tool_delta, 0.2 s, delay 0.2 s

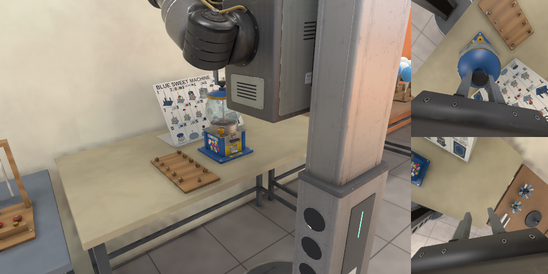R 365 115 1280, -3 98 20, 24 -19 95, 37. L 50 202 1052, 0 100 0, -92 0 39, 33. Base. Camera 497, -2 37 93, 100 7 0

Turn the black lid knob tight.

R500500500 L500500500500500587467
